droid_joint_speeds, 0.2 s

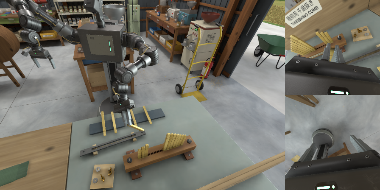R joints -24 144 28 128 -51 32 165, 409 -333 270, 0 0 -100, 0 -100 0, 110. L joints 97 31 -105 78 -53 -48 110, 790 339 196, 80 34 -49, 2 -84 -55, 15. Torso joints 708. Base. Camera 1182 440 769, -74 -5 -67, -9 100 3

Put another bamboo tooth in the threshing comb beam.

[0.00, 0.00, 0.00, 0.00, 0.00, 0.00, 0.00, 0.00, -0.13, 0.37, 0.03, -0.15, 1.16, -0.17, 0.55, 1.00, 0.001, 0.000, 0.000, 0.00]
